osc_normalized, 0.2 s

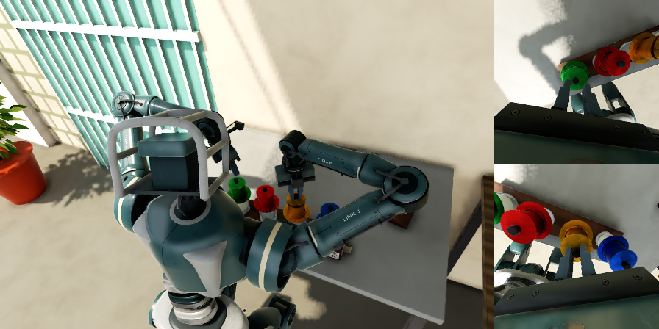R 311 -161 212, 1 -1 -100, 55 -83 2, 14. L 311 61 252, 15 -10 -98, -55 -83 0, 23. Base. Camera -304 -409 964, 61 41 -67, 45 -88 -13

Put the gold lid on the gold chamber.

[0.002, -0.002, -0.043, 0.000, 0.000, 0.000, 0.83, 0.000, 0.000, 0.000, 0.000, 0.000, 0.000, 0.58, 0.000, 0.000, 0.000]
